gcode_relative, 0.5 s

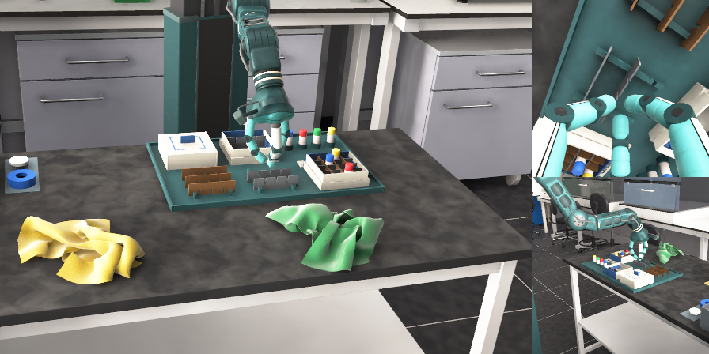R 538 -181 912, 2 5 -100, -97 24 0, 13, tips 0 -15 153, 13 7 152, -13 8 152. Base. Camera 1728 -956 1584, -75 48 -45, 51 86 7

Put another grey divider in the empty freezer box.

G91 G1 X0.9 Y0.1 Z-23.9 A0.0 B0.0 C0.0 S4.2
M100 (thumb) 0.0 5.9 0.0
M100 (index) -3.9 -2.5 0.0
M100 (middle) 4.0 -2.0 -0.2
